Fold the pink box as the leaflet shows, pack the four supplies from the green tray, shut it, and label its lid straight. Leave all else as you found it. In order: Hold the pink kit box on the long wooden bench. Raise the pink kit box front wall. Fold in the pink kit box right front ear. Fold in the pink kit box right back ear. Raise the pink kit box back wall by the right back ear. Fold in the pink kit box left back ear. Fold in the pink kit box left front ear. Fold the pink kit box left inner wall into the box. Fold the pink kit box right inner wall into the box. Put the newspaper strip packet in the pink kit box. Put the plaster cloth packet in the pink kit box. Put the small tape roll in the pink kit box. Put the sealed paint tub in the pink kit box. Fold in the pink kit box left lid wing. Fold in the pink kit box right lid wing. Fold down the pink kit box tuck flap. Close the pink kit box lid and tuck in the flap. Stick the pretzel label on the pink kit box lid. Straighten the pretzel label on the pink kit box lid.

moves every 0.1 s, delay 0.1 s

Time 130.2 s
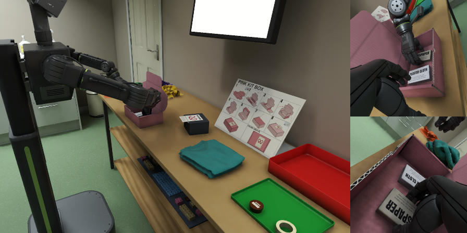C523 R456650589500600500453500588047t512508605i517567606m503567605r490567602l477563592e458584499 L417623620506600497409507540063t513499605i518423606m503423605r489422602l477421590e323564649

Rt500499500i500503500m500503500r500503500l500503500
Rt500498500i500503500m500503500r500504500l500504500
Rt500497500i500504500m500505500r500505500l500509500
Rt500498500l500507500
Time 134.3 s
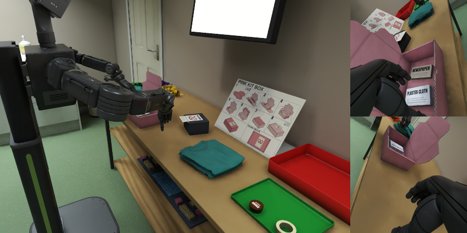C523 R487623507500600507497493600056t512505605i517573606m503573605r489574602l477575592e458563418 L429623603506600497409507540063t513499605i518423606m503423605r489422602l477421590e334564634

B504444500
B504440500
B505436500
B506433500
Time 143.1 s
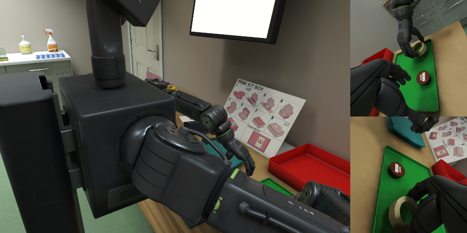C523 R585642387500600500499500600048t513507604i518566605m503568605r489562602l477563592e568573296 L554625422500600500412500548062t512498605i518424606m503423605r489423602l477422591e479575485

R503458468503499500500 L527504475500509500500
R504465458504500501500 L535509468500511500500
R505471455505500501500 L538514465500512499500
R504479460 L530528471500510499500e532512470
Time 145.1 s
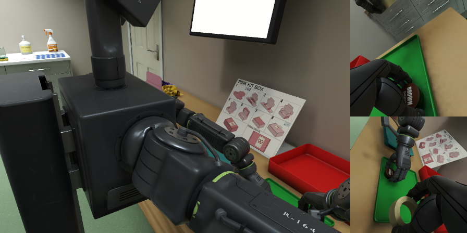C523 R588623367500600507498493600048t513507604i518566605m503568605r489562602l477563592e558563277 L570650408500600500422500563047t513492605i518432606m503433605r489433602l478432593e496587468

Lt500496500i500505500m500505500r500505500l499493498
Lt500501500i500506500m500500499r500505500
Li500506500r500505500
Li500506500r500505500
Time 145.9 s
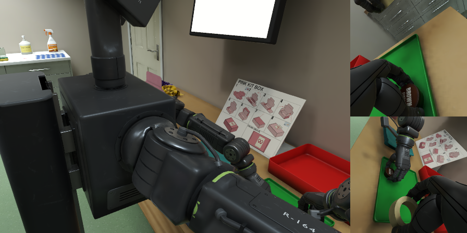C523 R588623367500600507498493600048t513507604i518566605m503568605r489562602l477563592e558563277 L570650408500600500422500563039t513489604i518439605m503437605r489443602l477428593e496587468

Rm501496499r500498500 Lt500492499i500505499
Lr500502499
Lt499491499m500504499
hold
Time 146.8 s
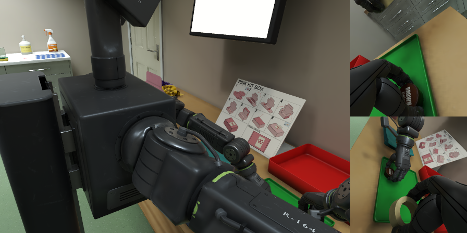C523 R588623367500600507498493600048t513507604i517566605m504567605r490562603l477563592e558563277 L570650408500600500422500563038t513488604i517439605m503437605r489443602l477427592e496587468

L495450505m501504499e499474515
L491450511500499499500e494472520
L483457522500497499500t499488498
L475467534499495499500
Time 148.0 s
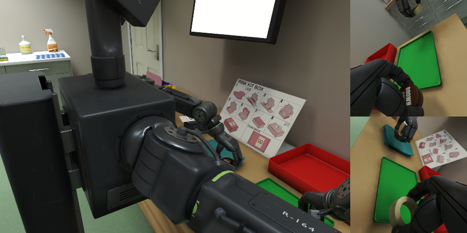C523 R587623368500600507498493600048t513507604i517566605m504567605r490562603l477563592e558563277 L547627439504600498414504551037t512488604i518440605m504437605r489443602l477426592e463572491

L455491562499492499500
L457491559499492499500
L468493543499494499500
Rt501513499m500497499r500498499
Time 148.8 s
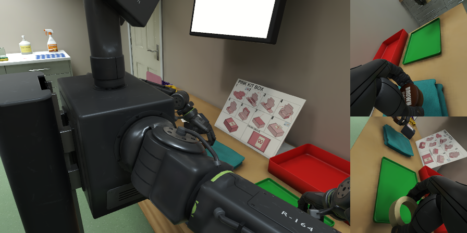C523 R587623368500600507498493600048t513507604i517566605m504567605r489562602l477563592e558563277 L529623464507600497409507540037t513488604i518440605m503437605r489443602l477426592e436564494

hold
B500503500
B500508500
B499515500
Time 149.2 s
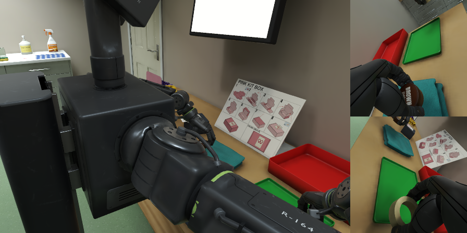C523 R587623368500600507498493600048t513507604i517566605m504567605r489562602l477563592e558563277 L529623465506600497409507540037t513488604i518440605m503437605r489443602l477426592e435564494

B499521500
B499527500
B499532500
B498538500
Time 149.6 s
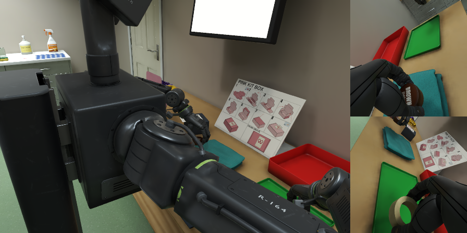C523 R582623376500600507498493600048t513507604i517566605m504567605r489562602l477563592e554563284 L524623472506600497409507540037t513488604i518440605m503437605r489443602l477426592e431564501

Lt499488498r501501500 B498543500
B498548500
B498553500
B497557500
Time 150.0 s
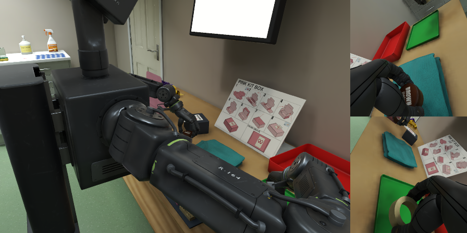C523 R572623391500600507498493600048t513507604i517566605m504567605r489562602l477563592e544563299 L514623488506600497409507540037t513488604i518440605m503437605r490442602l477426592e421564515

B497561500
B497565500
B497568500
B497571500
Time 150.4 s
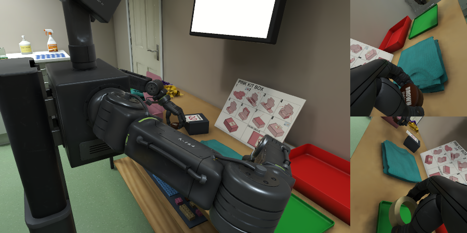C523 R557623413500600507498493600048t513507604i517566605m504567605r489562602l477563592e530563319 L499623509506600497409507540037t513488604i518440605m503437605r490442602l477426592e407564536

B497573500
B497575500
B496576501
B496577501
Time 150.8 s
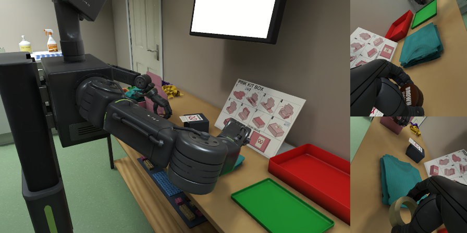C523 R540623438500600507498493600048t513507604i517566605m504567605r489562602l477563592e513563345 L482623535506600497409507540037t513488604i518440605m503437605r490442602l477426592e390564561

Rt499513499r501499500 B496577500
B497577500
B497576500
B497575500
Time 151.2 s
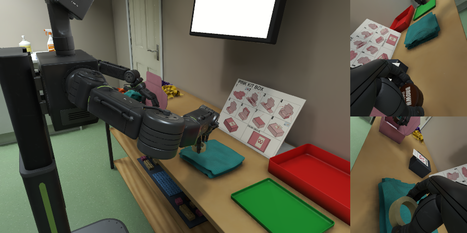C523 R522623465500600507498493600048t513507604i517566605m504568605r490562602l477563592e495563371 L464623562507600497409507540037t513488604i518440605m503437605r490442602l477426592e372564588

B497573500
B497572500
B497569500
B497566500
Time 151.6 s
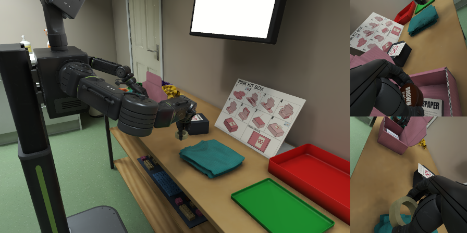C523 R505623491500600507498493600048t512507604i517566605m504568605r490562602l477563592e478563397 L447623587507600497409507540037t513488604i518440605m503437605r490442602l477426592e355564613

B497562500
B497558500
B497554500
B498550500
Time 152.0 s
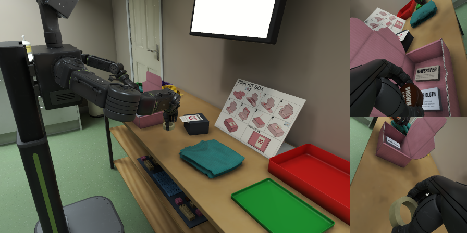C523 R491623512500600507498493600048t512507604i517566605m504568605r490562602l477563592e463563419 L432623608507600497409507540037t513488604i518440605m503437605r490442602l477426592e340564635

B498545500
B498539500
B499534500
B499528500
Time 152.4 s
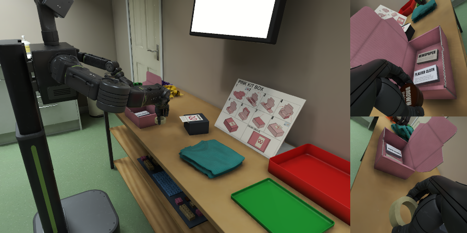C523 R480623527500600507498493600048t512507604i517566605m504568605r490562602l477563592e452563435 L422623623507600497409507540037t513488604i518440605m503437605r490442602l477426592e330564651

B499523500
Rt501513499m499496499 B499516500
B500510500
hold
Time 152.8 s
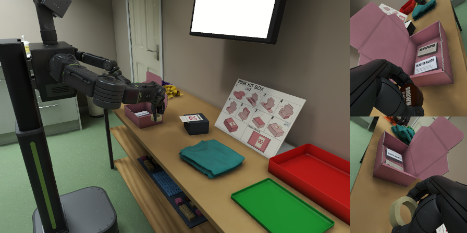C523 R476623534500600507498493600047t513507604i517566605m503567605r490562602l477563592e447563443 L417623631507600497409507540037t513488604i518440605m503437605r490442602l477426592e324564659

hold
hold
hold
hold
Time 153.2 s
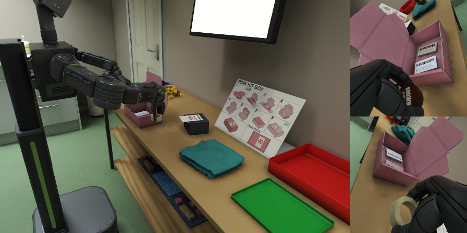C523 R476623534500600507498493600047t513507604i517566605m502567604r490562602l477563592e447563444 L418623630506600497409507540037t513488604i518440605m503437605r490442602l477426592e324564660

hold
R496500510499498500500 L514502486501504501500
R493501519499496500500 L530505471501508502500
R491501528498495500500 L544507458502511503500
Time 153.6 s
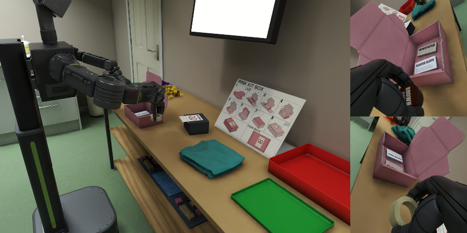C523 R475623535500600507497493600047t513507604i517566605m502567604r490562602l477563592e447563444 L419623629506600498409507542037t513488604i518440605m503437605r490442602l477426592e325565660

R491502532498494500500 L549509453502512503500
R490501533498494500500 L550509451502513503500
R489501534498494499500 L547510452502513502500e571512484
R488501536498493499500 L541516459502511502500
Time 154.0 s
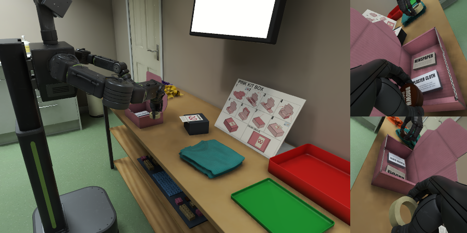C523 R473624545499600504491496600047t513507604i517566605m502567604r490562602l477563592e452566451 L434627616502600499415502553037t513488604i518440605m503437605r490442602l477426592e344570659

R487501539498493499500 L533524468501509501500
R486501541498492500500 L521535480
R486501541498492500500 L512542490
R489501532498494500500 L504540496
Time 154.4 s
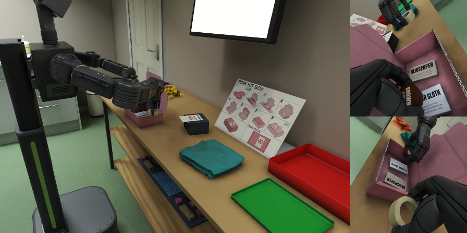C523 R469625557500600502483498599047t513507604i517566605m502567604r490562602l477563592e457569461 L445634606500600500421500561037t513488604i518440605m503437605r490442602l477426592e361574654

R492500521 L501534499t501488499
R496500510499498499500 L499522499
hold
Rt499513499i501493499m501497499r500498499
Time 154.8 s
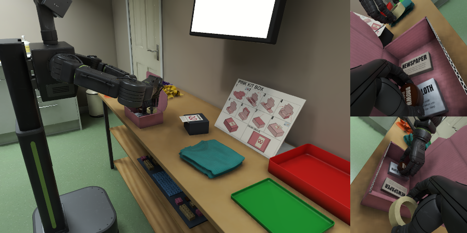C523 R467625563500600500479500598047t513507604i517566605m502567604r490562602l477563592e460571469 L446644606500600500421500561037t513488605i518440605m503437605r490442602l477426592e363580651

R499499500
Re501497501
hold
hold
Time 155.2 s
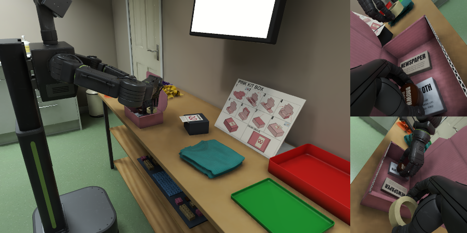C523 R467625564500600500479500598047t512507604i518566605m503568604r490562602l477563592e460571469 L445645606500600500421500561037t513488605i518440605m503437605r490442602l477426592e363580651

L499499500
hold
Lt499491499i500504500m500504499
Lt500497500i500501500m500501500r500501500l500499500
Lt500501500i500499500m500499500r500499500
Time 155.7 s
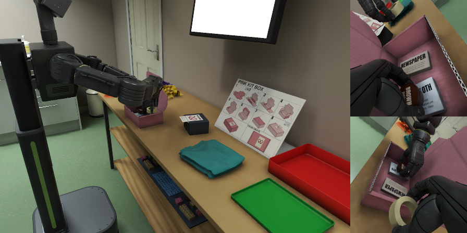C523 R467625564500600500479500598047t512507604i518566605m503568604r490562602l477563592e461570469 L445645606500600500421500561037t513488605i518439605m503437605r490442602l477426592e363580651

Rt501513499i499493500r500499500 Lt500501500m500499500r500498500
Lt500502500i500498500m500498500r500497500l500498499
Lt500502500i500498500m500497500r500497500l500497499
Lt500504500i500494500m500495500r500494500l500495498
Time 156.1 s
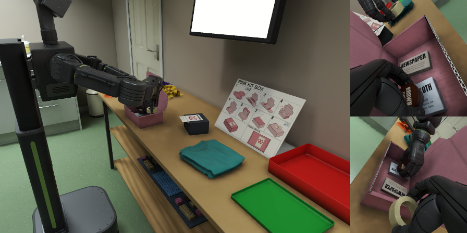C523 R467625564500600500479500598048t513507604i518566606m503568604r490562602l477563592e461570469 L445645606500600500421500561041t513490605i518438605m503436605r490441602l477425592e363580651

Li500493500r500490500l500497499
Lt499501500m500497500l501500500
Lt499499500l500501500
Lt499498500l500502501
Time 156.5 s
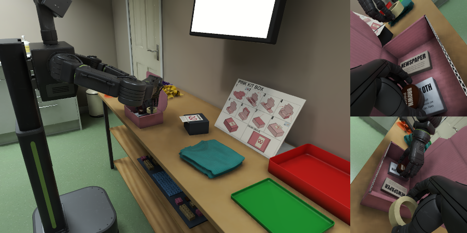C523 R467625564500600500479500598048t513507604i518566606m503568604r490562602l477563592e461570469 L445645606500600500421500561050t513494605i518431605m503431605r490431602l477422591e363580651

Ll500503501
L499495500l500504501
R498499502 L498478500l500504501
R497500505 L496460501500499500500l500502500e496479509
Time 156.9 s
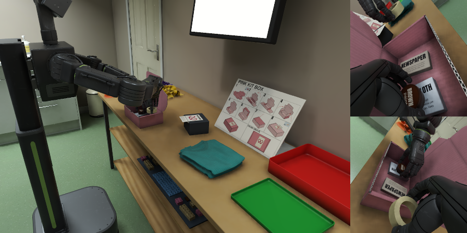C523 R467625564500600500479500598048t513507604i518566606m503568604r490562602l477563592e461570469 L445644606500600500421500561049t512492605i518430605m503430605r490430602l477426592e363580651

R494501511 L490452509498496501500
R491501517 L484456519496493502500
R488502525 L476468533493488504500
R485503531 L469480544491484505500
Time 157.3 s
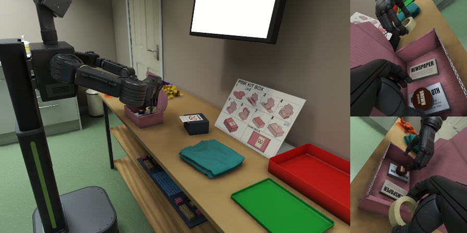C523 R465626567500600500479500598048t513507604i518566606m503568604r490562602l477563592e461571471 L443632609499600498418501557049t512492605i518430605m503430605r490430602l477428592e360574655

R483504536 L465488551489481505500
R482504537t502512499i499492499m500496500 L463492554489480506500
R482505537 L463493554489480506500
R484507535e504505537 L464494551490481505500
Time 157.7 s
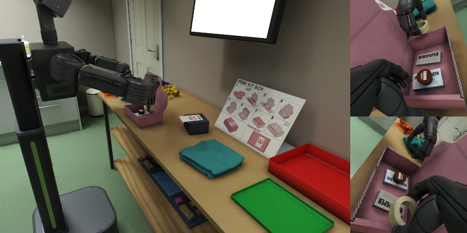C523 R460627578500600500479500598048t513507604i517567606m503568605r490562602l477563592e463573481 L432627624496599486409502540049t512492605i518430605m503430605r490430602l477428592e345571659

R487516529 L470495542491484504500
R491525523 L477496532493488503500
R495535514 L486497520496492503500
R498542507t499513499i500492499 L492498510
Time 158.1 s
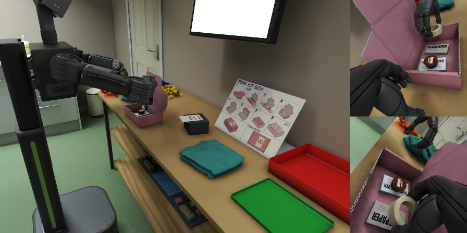C523 R457632587500600499479501598048t514507604i517566606m503567605r490562602l477563592e464575491 L423626636495597476403501524049t512492605i518430605m503430605r490430602l477428592e332568660

R499541502
R500534500 L499499500
R499522499
R499512499
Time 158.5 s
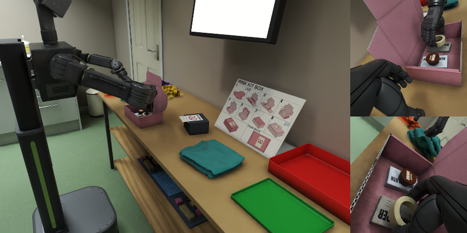C523 R456644588500600500479500598047t513507604i517566606m503568605r490562602l477563592e462581494 L422626638494597475402500522049t512492605i518430605m503430605r490430602l477428592e329568660

hold
hold
hold
hold
hold
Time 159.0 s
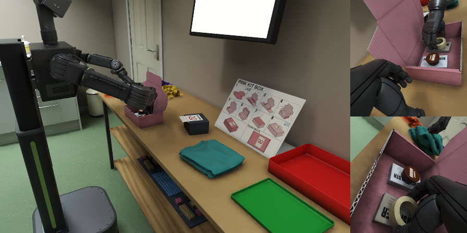C523 R456646588500600500479500598047t513507604i517566606m503568605r490562602l477563592e461583494 L422626638494597475402500522049t512492605i518430605m503430605r490430602l477428592e330568660

hold
R500499499 L500499498
R500499498 L500499497
hold
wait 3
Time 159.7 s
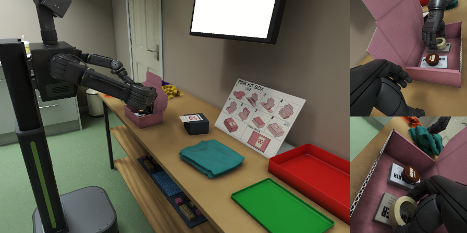C523 R456646588500600500479500598047t513507604i517566606m503568605r490562602l477563592e461583494 L422626638494597475402500522049t512492605i518430605m503430605r490430602l477428592e330568660

Rt500506500i500496500m500498500 Lt500501500i500499500m500499500r500499500l500499500
Rt500499500i500499500m500499500r500499500
R500499499i500501500m500501500r500501500l500501500 Lm500499500
Rt500499500i500502500m500502500r500502500l500502500
Rt500499500i500503500m500503500r500503500l500503500
Rt500498500i500503500m500503500r500504500l500504500
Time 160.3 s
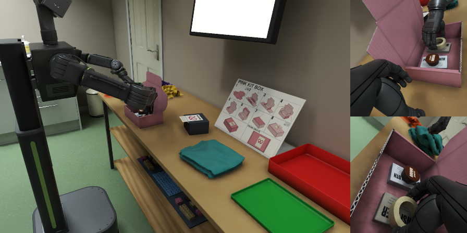C523 R457646588500600500479500598051t513505604i518568606m503569605r490563602l477564592e461583494 L422626638494597475402500522050t512492605i518429605m503429605r490429602l477426592e330568660

R499499499t500495500i500508500m500507500r500512500l500509500
Rt500497500r500512500l500512499
Rr500509500
Rt499501500
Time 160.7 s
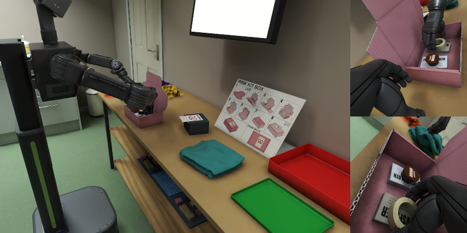C523 R457646588500600500479500598062t513501604i518575606m503575605r490573602l477574592e461583494 L422626638494597475402500522050t512492605i518429605m503429605r490429602l477426592e330568660

hold
hold
R499487499
R498465498500501500500
R496452497501504501500e508476492 L501499500498497500500
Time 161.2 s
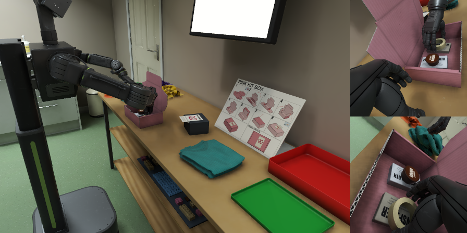C523 R456646588500600500479500598062t512502604i518577606m503576605r490577602l477578590e461583494 L422626638494597475402500522050t512492605i518429605m503429605r490429602l477426592e330568660

R494453496501508503500e507478490 L504499502496494500500
R491466495501514505500 L508498503494489500500e504497501
R489480495501519507500 L511498505492485500500e505500500
R488490495502523508500 L513498506491483500500e505500500
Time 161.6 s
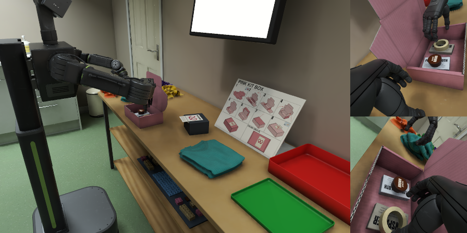C523 R455632587498600501485499599062t512502604i518577606m503576605r490577602l477578590e463577491 L423626638495596471401500517050t512492605i518429605m503429605r490429602l477427592e330568660

R487496494502525509500 L514498506490481500500
R486499494503525509500 L514498506489481501500
R487500493502526509500 L515498506489480501500
R487500493502526508500 L515498506489480501500
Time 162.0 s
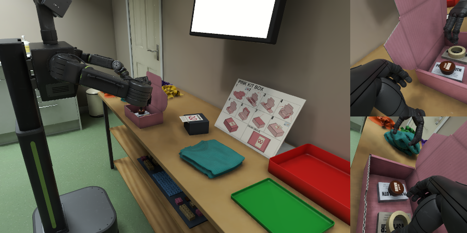C523 R451630586490599504511497599062t512502604i518577606m503576605r490577602l477578590e462578487 L427625640501592461400501498051t512492605i518429605m503429605r490429602l477426592e331568660

R487500494502526509500 L515499506489480500500
R487499494503526509500 L514499506489480500500
R487499494503526509500 L514498506489481500500
R486499493502526508500 L514498506489481500500
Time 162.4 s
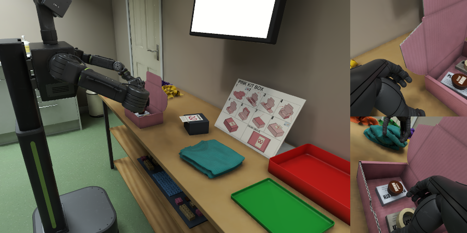C523 R447630584482598510538498593062t512502604i518577606m503576605r490577602l477578590e460583484 L433625642510587451403498477051t512492605i518429605m503429605r490429602l477427592e333569660

R486499493502526508500 L514498506489481500500
R486500493502526508500 L514498506489480501500
R486499494502526509500 L514498506489480501500
R488500494502521507500 L512498504491483501500
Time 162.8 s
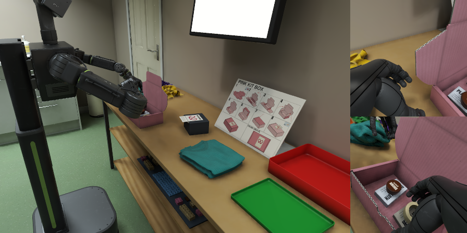C523 R443630583478596517562500579062t512502604i518577606m503576605r490577602l477578590e458588483 L437624644520581444409494458051t512492605i518429605m503429605r490429602l477427592e334570660

R492499496502514505500
L504499501
hold
hold
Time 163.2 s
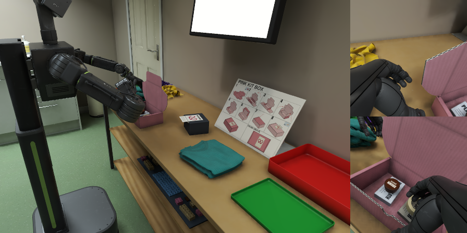C523 R440630582475594524575503566062t512502604i518577606m503576605r490577602l477578590e455592483 L441624645528576442416490446051t512492605i518429605m503429605r490429602l477427592e336570660

hold
hold
R498509499t500506500i500497499m500495500r500495500l500496501 L499500498
R497517499 L498500498
R496524498i500496500m500495500r500495500l500496501e495509500
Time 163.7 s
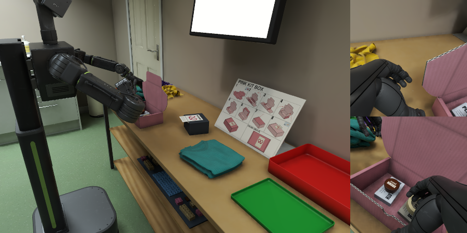C523 R440630582475594524575503566060t512503604i518576606m503576605r490576602l477577591e455593483 L441624645528576442416490446051t512492605i518429605m503429605r490429602l477427592e336570660

R496526498500501500500t500505500i500494500m500495500r500495500l500494500e495509500 L498500498e501497501
R496523498t500505500i500494500m500495500r500495500 L500500496
R497519498i500495500m500495500r500495500l500495500 L502500494
R498513499t500504500i500495500m500495500r500495500l500495500 L504500490
